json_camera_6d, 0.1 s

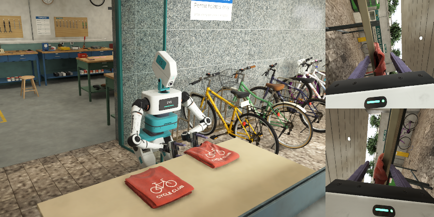R 165 321 2135, 57 -2 -82, 14 99 7, 80. L 344 275 2252, 59 12 -80, -6 -98 -19, 80. Base. Camera 1741, 2 -95 -30
{"right": {"position": [0.165, 0.321, 2.135], "rotation": [-0.809, 0.157, -0.566, 0.140, 0.987, 0.075], "gripper": 0.080}, "left": {"position": [0.344, 0.275, 2.252], "rotation": [0.806, -0.159, 0.570, -0.058, -0.980, -0.191], "gripper": 0.080}, "base": [0.000, 0.000, 0.000]}

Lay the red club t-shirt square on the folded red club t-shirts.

{"right": {"position": [0.172, 0.313, 2.121], "rotation": [-0.809, 0.158, -0.566, 0.132, 0.987, 0.086], "gripper": 0.080}, "left": {"position": [0.352, 0.272, 2.241], "rotation": [0.806, -0.159, 0.569, -0.057, -0.979, -0.193], "gripper": 0.080}, "base": [0.000, 0.000, 0.000]}
